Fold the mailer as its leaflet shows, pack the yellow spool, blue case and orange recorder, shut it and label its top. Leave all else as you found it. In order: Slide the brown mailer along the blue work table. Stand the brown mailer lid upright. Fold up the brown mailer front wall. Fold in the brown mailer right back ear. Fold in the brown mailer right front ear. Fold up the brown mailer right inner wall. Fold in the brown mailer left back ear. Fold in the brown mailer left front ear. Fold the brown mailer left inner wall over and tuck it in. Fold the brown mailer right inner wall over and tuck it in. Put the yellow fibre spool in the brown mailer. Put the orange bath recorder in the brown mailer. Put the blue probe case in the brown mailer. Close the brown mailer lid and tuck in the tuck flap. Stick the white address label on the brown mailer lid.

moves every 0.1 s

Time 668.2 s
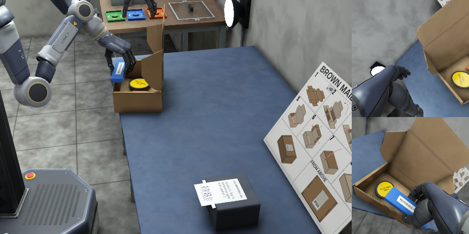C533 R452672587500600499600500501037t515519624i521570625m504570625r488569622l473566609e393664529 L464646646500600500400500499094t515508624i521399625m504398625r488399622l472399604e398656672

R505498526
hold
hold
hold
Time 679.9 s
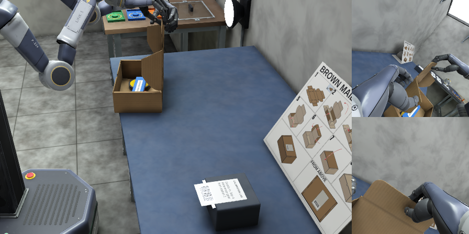C533 R489630590557582500582443500002t515535624i521552625m504552624r487552622l472562609e407657541 L484649632458524413411507545040t515481624i521426625m504426625r488425622l473423609e410651666

hold
Rr501495497
Rr501494497
hold
R495500499500500495500t502518494i500493497r501495498
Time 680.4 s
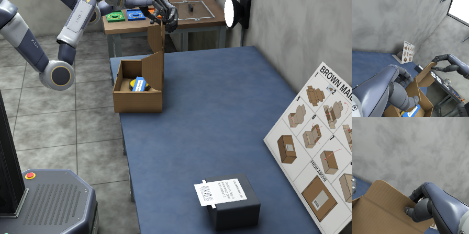C533 R489630590557582500582443500001t515535624i520552625m504552624r487552622l472561609e407657541 L484649632458524413411507545040t515481624i521426625m504426625r488425622l473423609e410651666

R488502499500500488500t502517494
R482504499500501484500i500494498
R482506499500501482500t502515495
R484508499500500481500
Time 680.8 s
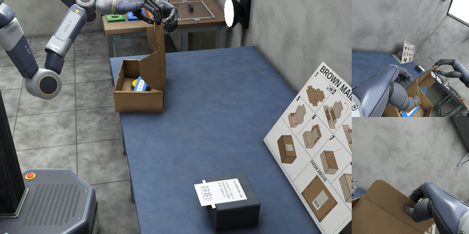C533 R483631590573569500569427500002t515536624i521553625m504552624r487552622l472561609e394664538 L484649632458524413411507545040t515481624i521426625m504426625r488425622l473423609e410651666

R485511499500500482500
R487514498500501482500
R489517498500501482500
R491520498500500482500t501513496r501494497
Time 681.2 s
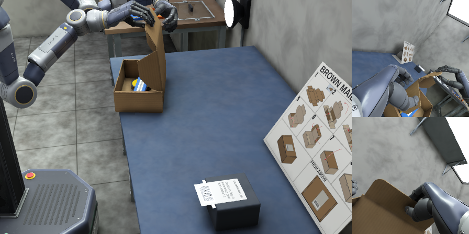C533 R478634590588547500547412500000t516538623i521554625m504553624r487553623l472561609e374670536 L484649632458524413411507545040t515481624i521426625m504426625r488425622l473423609e410650666

R493521498500500482500t500511497m500497498r501493496
R495522498500500482500
R497522498501500483500t500508497m501495497
R499522499501500485500
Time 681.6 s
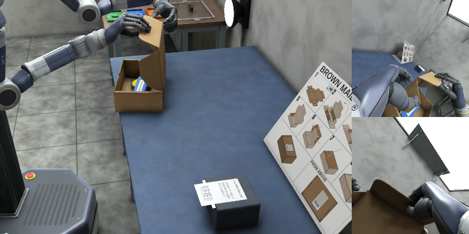C533 R475640590598522500522402500000t516540623i521553625m504554624r487553622l472561609e363670537 L484649632458524413411507545040t515481624i521426625m504426625r488425622l473423609e410650666

R500521499501500487500
R501520499500500491500
R503519499
R506518499
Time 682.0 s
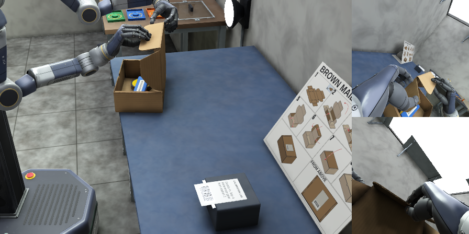C533 R475647590600508500508400501000t516538624i521553625m505553624r487551621l472561609e365670536 L484649632458524413411507545040t515481624i521426625m504426625r488425622l473423609e410650666

R508518499501500500500
R507517499501499500500
R505514499
R501506499501500505500t500510497i499490496m500491496r502492496
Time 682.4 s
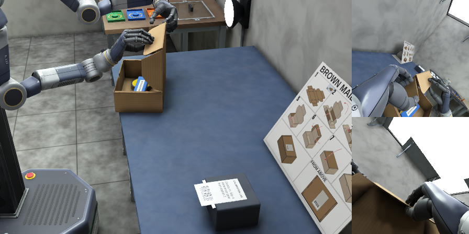C533 R478650590600504500504400500004t516537624i521556626m505557625r487555623l472561609e369670536 L484649632458524413411507545040t515481624i521426625m504426625r488425622l473423609e410650666

R496497499501500509500
R493490499501500512500
R493487499500500513500
R495484499501500513500r501495497
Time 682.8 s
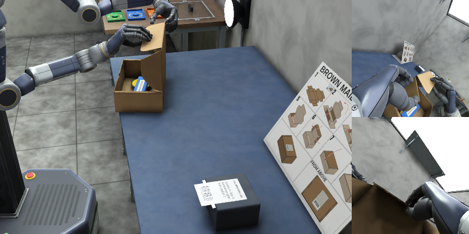C533 R476646590598517500517402501001t515538624i521554625m505554624r488552621l472561609e363670537 L484649632458524413411507545040t515481624i521426625m504426625r488425622l473423609e410650666

R498482499501500513500
R498485499500500510500
R498492499t500511496i500494498m500496498r500498499
hold
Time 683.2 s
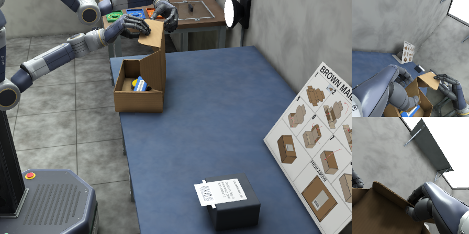C533 R475641590595531500531405501000t515538624i521552625m505552623r488551620l472561609e363670537 L484649632458524413411507545040t515481624i521426625m504426625r488425622l473423609e410650666

R499499499501500500500
hold
hold
hold
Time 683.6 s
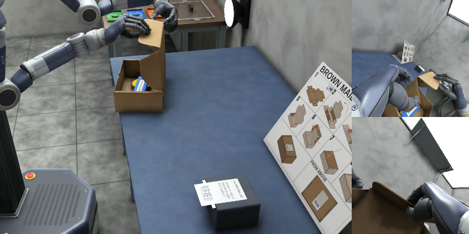C533 R475641590595531500531405500000t515538623i521552625m505552624r488552620l472561609e363670537 L484649632458524413411507545040t515481624i521426625m504426625r488425622l473423609e410650666

R498495499500500504500t500505499i500497499m500498499r500499500
R495489499500500509500t500500501i500500501m500499500r500499500
R490485499501500511500t500499500i500502500m500502500r500501500l500502500
R484483499501500511500t500498499i500504500m500503500r500503500l500503500
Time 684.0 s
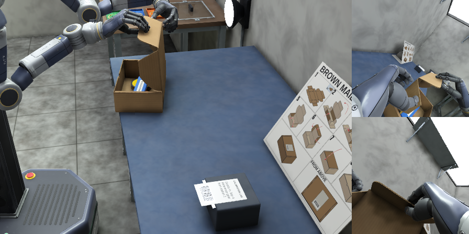C533 R473638590591541500541409500001t515536624i521553626m505553624r488552621l472562609e364670537 L484649632458524413411507545040t515481624i521426625m504426625r488425622l473423609e410650666

R479482496500499512500t500497499i500506500m500504500r500504500l500505500
R478484493500497514500t500492500i500512500m500509501r500507500l500508500
R482491485502492514500t500483501i500513500m500512501r500519501l500512501
R486496477503487513500t500487501i500515500m500516501l500511500
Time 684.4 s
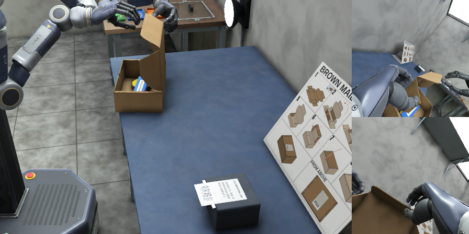C533 R465632587581558506558419502020t515528624i521564626m504562625r488562621l472571609e363670537 L484649632458524413411507545040t515481624i521426625m504426625r488425622l473423609e410650666

R490499473504486510500r500512500l500506500
R492500475504487508500t500497500m500507500r500505500
R493501476504488507500
R493501476504488508500
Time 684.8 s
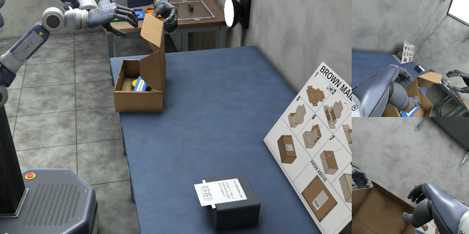C533 R461633576570568524568427510039t515520624i521574626m504574625r488575622l472577609e354670540 L484649632458524413411507545040t515481624i521426625m504426625r488425622l473423609e410650666

R494501476505487508500
R495502476506486509500
R496503474506486511500
R497504474507487513500
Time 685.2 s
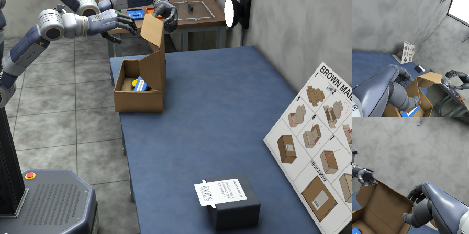C533 R459634566553574541575436518040t515519624i521574626m504574625r488575622l472577609e361670540 L484649632458524413411507545040t515481624i521426625m504426625r488425622l473423609e410650666

R499506475508488514500
R501508477509490515500
R503508478509492516500
R505509479508493517500
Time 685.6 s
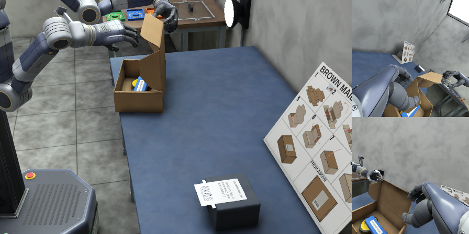C533 R459637556529577557584451523040t515519624i521574626m504574625r488575622l472577609e374669533 L484649632458524413411507545040t515481624i521426625m504426625r488425622l473423609e410650666

R506510480508494517500
R506510481508495517500
R507511481508495517500e519491480
R507511481508495516500
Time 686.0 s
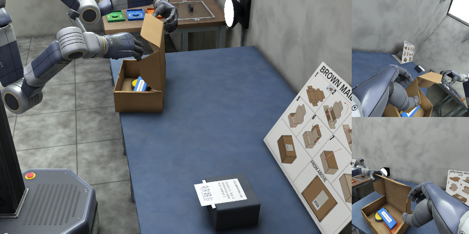C533 R461642548503573568592472526040t515519624i521574626m504574625r488575622l472577609e384666525 L484649632458524413411507545040t515481624i521426625m504426625r488425622l473423609e410650666

R508511482508495516500
R509511485509494516500
R511511488510494516500
R515510493511494514500
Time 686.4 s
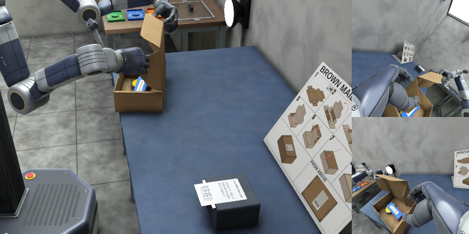C533 R465647541480561577594491532040t515519624i521574626m504574625r488575622l472577609e392662518 L484649632458524413411506545040t515481624i521426625m504426625r488425622l473423609e410650666

R520508499512494512500
R526506510514493509500
R531504520516493507500
R534504526517494505500
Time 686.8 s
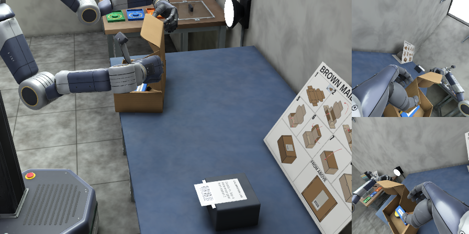C533 R475649545463539584591497541040t515519624i521574626m504574625r488575622l472577609e402655517 L484649632458524413411506545040t515481624i521426625m504426625r488425622l473423609e410650666

R534503527516495504500
R521502518511497502500
R506500507504499501500
hold
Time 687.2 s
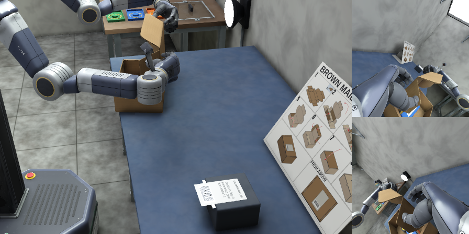C533 R485649553457523587589494545040t515519624i521574626m504574625r488575622l472577609e411650519 L484649632458524413411506545040t515481624i521426625m504426625r488425622l473423609e410651666

hold
hold
hold
R500501500
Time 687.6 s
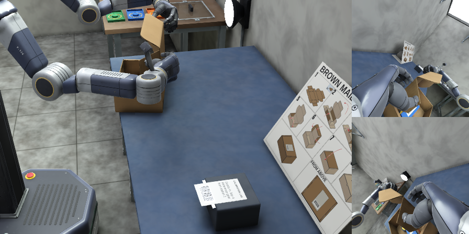C533 R485649553457524587589494545040t515519624i521574626m504574625r488575622l472577609e411650519 L484649632458524413411507545040t515481624i521426625m504426625r488425622l473423609e410650666

hold
hold
hold
R500499511500501500500 L505500487500502502500
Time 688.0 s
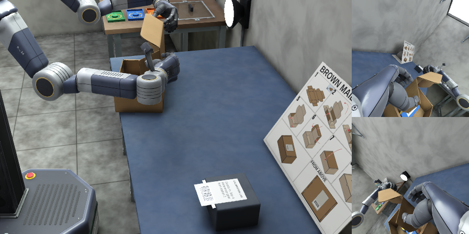C533 R485649553457524587589494545040t515519624i521574626m504574625r488575622l472577609e411650519 L484649631457523413411506545040t515481624i521426625m504426625r488425622l473423609e410650666

R501499521500502501500 L510500475500503503500
R500500523500502502500 L507500475501502502500
R498500519 L499500482
R495499517500501501500 L493500485500500500500
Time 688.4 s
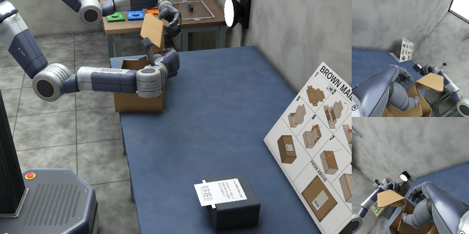C533 R485649563459523588590496543040t515519624i521574626m504574625r488575622l472577609e409653523 L487649622454523414412503548040t515481624i521426625m504426625r488425622l473423609e413649663

R492499514500501499500 L489500487500500499500
R486502509500500493500 L484502492500500493500
R481504503500500486500 L480504497499500486500
R479506501500500483500t501501500 L479506500499500483500
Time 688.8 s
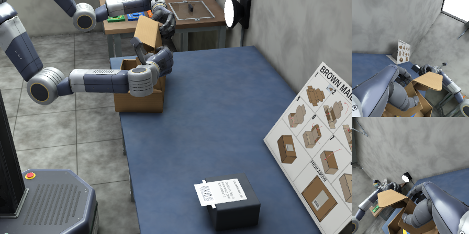C533 R479651566463528588589484543040t515519624i521574626m504574625r488575622l472577609e403658526 L480651619458528414414516548040t515481624i521426625m504426625r488425622l473423609e406655661

R479508501499500483500 L479508501499500482500e480514499
R480510501499500483500 L480510501499500482500
R481511501500500482500 L481512501499500483500
R482512500500500482500 L482512500500500483500
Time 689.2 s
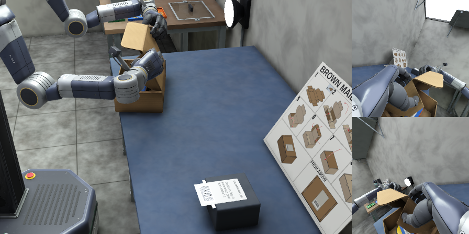C533 R471656566472538588582461543041t516519624i521575626m504574625r488575622l472577609e394663529 L472656619467538414421538547041t516481624i521425625m504426625r488425622l473423609e397661659

R483513500499499483500i499499499 L483512500500500483500t499499500
R484513501499499483500 L483513500499500483500t499499501i500502500
R484513501500500483500i499498499 L484513500499500483500
R485514500500500483500t499501500 L485514500500501483500
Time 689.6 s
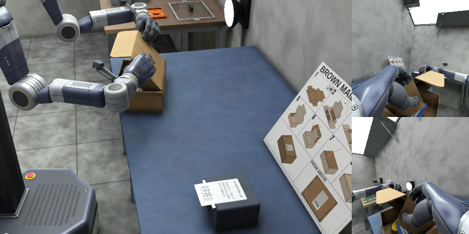C533 R465662566482544588569442543040t516519624i520575625m504574625r488575622l472577609e387666531 L466661619478545413433558547041t515481625i521425625m504426625r488425622l473423609e390665656

R486515500499500483500i500498500 L486515500500501483500t499499500
R487516501499500483500 L487516500499500483500i499503500
R489514501500500484500 L489515500499500484500t499499499
R493509501500500490500 L493509500500500490500
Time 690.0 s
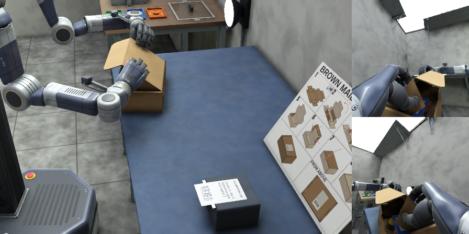C533 R461668566493548588555428543040t515519624i521574625m504574625r488575622l472577609e381668533 L462667620488548413448571547040t515481625i521425626m504426625r488425622l473423609e385667654

hold
hold
Rt499502500
Rt499497500i501503501m500505501r500505500l500504500 Lt500502500i500498500m500495501r500496500l500496500
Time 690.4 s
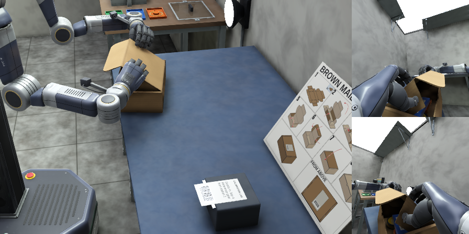C533 R460669566494548588553427544040t515519625i521574625m504574625r488575622l472577609e381668534 L461668620489549413450573547041t514481624i520426626m504426625r488425622l473423609e384667654

Rt499490500i501511501m500510501r500510500l501509500 L499501500499501500500t500513500i501488500m500487501r500488500l500488500
R500499499t500488499i501512500m500509500 L499502500t500521499i501480499m500483500r500486500l500484498
R502496491500499500500t500490499i500507499 L499503499499501501500t500521498i501480498r500487500
R503490482t501494499i499501499l500501500 L499503499499501501500t501515498i500486498
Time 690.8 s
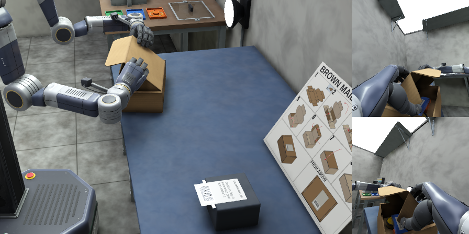C533 R461668564493548587552427544063t514507624i522586625m504584625r488585622l473586609e382668533 L461669620488547413450573546081t515503623i522404624m504408625r488409622l473407608e385667654

R502476480t501500500 L499502500499501501500t501505500i500498500
R498463483t501502501i500499500 L499502500t500496501i499505501
R495459489498502500500t500503501 L499502500499501501500t500493501m499500500
R493463496497505500500 L499502501499502501500t500494501i500505501m499501500
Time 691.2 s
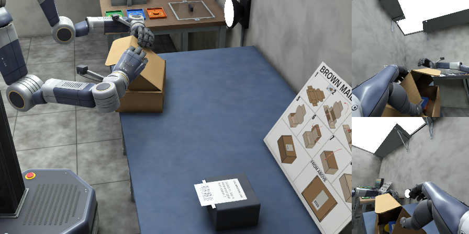C533 R461653557495550587553428544061t515508624i521585625m504584625r488585622l473586609e385667531 L461670620486545412449573546080t515501624i521404625m504407625r488407622l473406607e386666655

R492477508495510501500 L499502501i500505501
R491491518492515501500 L499503501500501501500i500505501
R490498523491516501500 L498502500i499505501
R490500524491516501500 Li499505500
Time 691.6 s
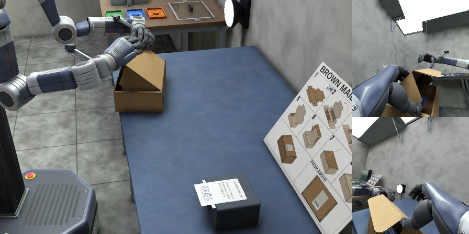C533 R458649564512560579563434540060t515509625i521585625m504584625r488585622l473586609e375670536 L461671620484545412449573546077t515499625i521406625m503407625r488407622l473406607e387666655

R491500524491517501500
R491500524491517501500 L499500500i500505500
R491501524491516501500 L499502500
R491501524491516501500 L499504501i500505501
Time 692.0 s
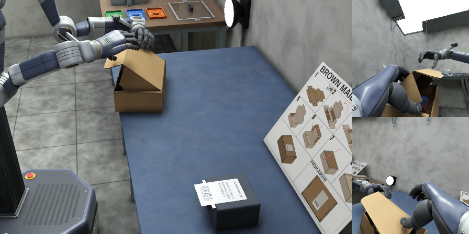C533 R455650574529570565574440532060t515509625i521585625m504584625r488585622l473586609e359670541 L461672620484545412449573546077t515499625i521407625m503407625r488407622l473406607e387666655

R492501524491516501500 L499505501
R492501524491516501500 L499506500
R492501522491516501500 L499506499
R493501521491515501500 L499507499
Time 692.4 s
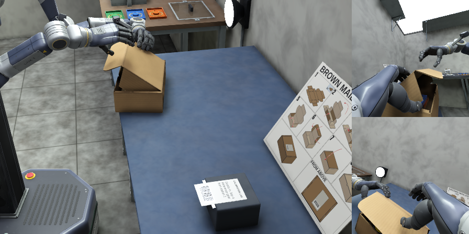C533 R452651584541579546581445521060t515509625i521585625m504584625r488585622l473586609e348669541 L461673620484545412449573546072t518495625i521407625m503407625r488407622l473406607e387666655

R494502520492514501500 L499506498t497505499i499505500
R494502519492514501500 L499505498500500500500t495507499
R495502519492515501500 Lt494508499
R495502521491516501500 Lt493510499
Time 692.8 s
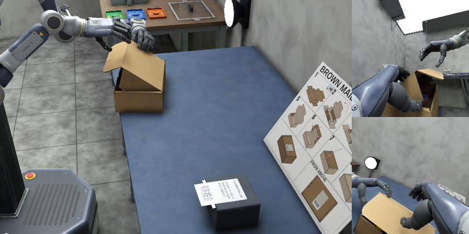C533 R450652593547584527585449510060t515509625i521585625m504584625r488585622l473586609e351669537 L461674620484545412449573546070t519493625i521408625m503407625r488407622l473406607e387666655

R495504523491516501500 Lt492511498
R497508527493514501500 Lt491512498
R499510525495511500500e551497505 Lt490513498
R500506513497506500500 Lt489513498
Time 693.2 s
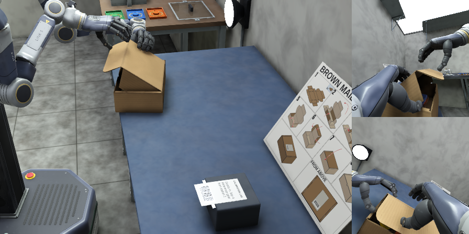C533 R449655603551586510586449499060t515509625i521585625m504584625r488585622l473586609e373670538 L461674620484545412449573546071t519494625i521408625m503408625r488407622l473406607e387666655

Lt488514498i500504501
Lt487515497
Lt487516497i500503501
Lt486516496
Lt486517496
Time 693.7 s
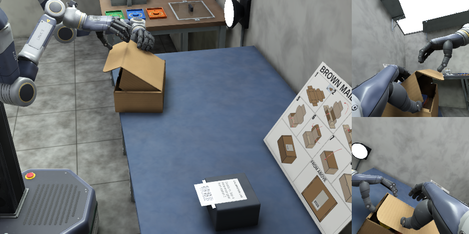C533 R448656603550586509586450498060t515509625i521585625m504584625r488585622l473586609e375669538 L461673620484545412449573546071t518495625i521409626m503408625r488407622l473406607e387666655

R500506499500500498500 Li500502500
R500513499500500496500 Lt485517496
R502515499500499496500 Lt485517495
R505514499 Lt484517495i500501500
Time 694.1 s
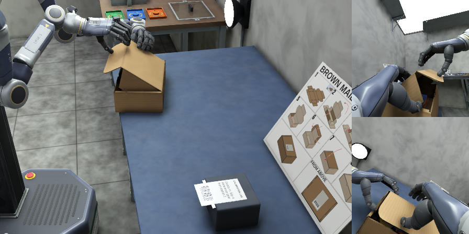C533 R449660603554584510584446499060t515509625i521585625m504584625r488585622l473586609e368670537 L461673620484545412449572546071t518495625i521409626m503408625r488407622l473406607e387666655

R509514499500500499500
R512513499 Lt485516495
R513510499 Li500500499
R514508499 Lt484514495i500499499
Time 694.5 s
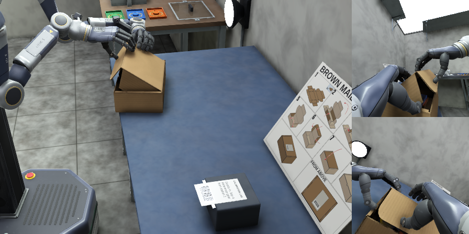C533 R453665603554583510584446499061t515508625i521585625m504584625r488585622l473586609e366670536 L461673620484545412449572546072t517495624i521409626m503408625r488407622l473406607e387666655

R516506499 Lt484513495
R517504499t500502499
R510506499500500500500 Li500499501
R501510500500500501500t499505500
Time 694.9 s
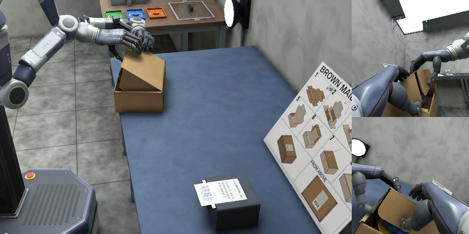C533 R459667602554584510584446499062t515507624i521585625m504584625r488585622l473586609e369670537 L461674620484545412449572546073t516495623i521407625m503408625r488407622l473406607e387666655

R496513500
R495514500500500501500t499504501 Lt484513496
R495514500
R495514500500500501500
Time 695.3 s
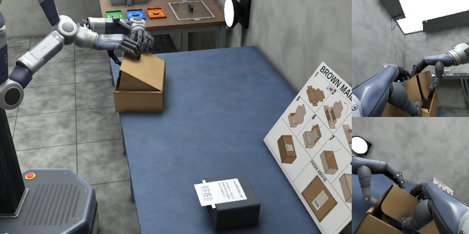C533 R457673602553584510585447499061t515509624i521585625m504585625r488585622l473586609e365670536 L461673620483545412449572546073t516495622i521407626m503408625r488407622l473406607e387666655

R497511500500500502500
Rt500502500i500499500m499500500
Rt501506500i500497500m500499500l500495500
R501502499t501509500i500495500m500498500
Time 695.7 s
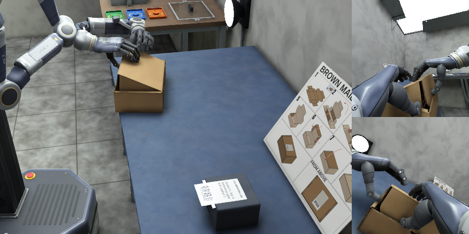C533 R456675603552585510585448499063t515508625i521585625m504586625r488585622l473583610e364670536 L461673620483545412449572546073t516495622i521407626m503408625r488407622l473406607e387666655

R501500500500500500500
Rr500499500
Rm500497500
hold
R500500500
hold
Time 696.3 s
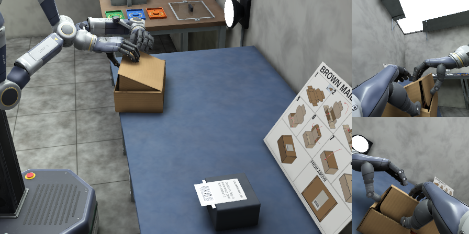C533 R456675603552585510585448499059t515510625i521584625m504585625r488585622l473581610e364670536 L461673620483545412449572546073t516495622i521407626m503408625r488407622l473406607e387666655

Ri500495500m500497500l500499500
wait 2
Rt500504500i500498500m500498500 L501498499t485513497
Rt500501500i499500500m500500499 L502493501
Rt500499500i500502500m500502500r500502500l500502500 L502493513t488512497
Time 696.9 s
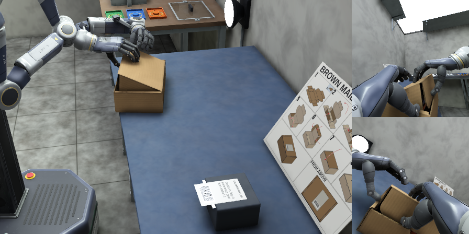C533 R456675603552585510585448499060t515510625i521584625m504585625r488585622l473581609e364670536 L461672620484545412449572547077t509500622i521407626m503408625r488407622l473406607e387666655

R499501500500500501500t500497500i500503500m500503500r500503500l500504500 L501494527t493510497
R494501499500501508500t500496500i500504500m500504500r500505500l500504500 L500486535t508496503
R488501499501501516500t500496500i500505500m500505500r500505500l501505500 L499478537t512493504
R488503499501500519500t500497500i500504500l501505499 L499470537t510492504
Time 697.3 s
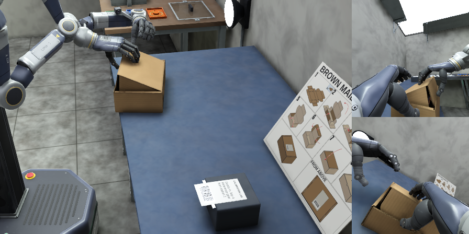C533 R454675602541591510591459498070t515505625i521590625m504591625r487590622l472586610e368670537 L462666634484545412449573546081t510504623i521407626m503408625r488407622l473406607e391664660

R490507499500500518500m500501501l500504499 L499468534t505495502
R492512499500500515500l500503499 L499479521
R494516499500500510500i500499501l500501500
R496516499500500505500i500499500m499495500
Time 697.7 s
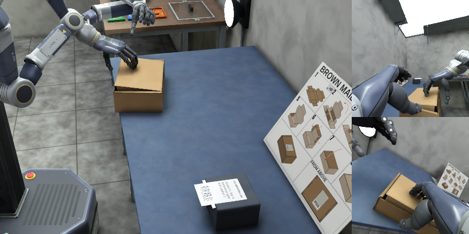C533 R450680602521597510598479498075t515503625i521592625m504596625r487591622l473590608e374670537 L462658644484545412449573546077t514499625i521407626m503408625r488407622l473406607e394661664

R497512499m499494500l500501500
Ri500499500m499494500l500502499
R498500499m500494500 L499499499
R495487499501500499500
